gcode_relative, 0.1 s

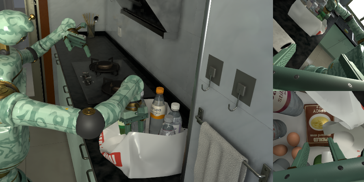R 566 -249 94, 4 -17 -98, -97 -25 0, 47. L 433 279 301, 14 -88 -45, -84 -34 43, 110. Camera 226 -1153 729, 32 85 -41, 94 -33 5

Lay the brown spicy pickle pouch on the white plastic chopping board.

G4 P0
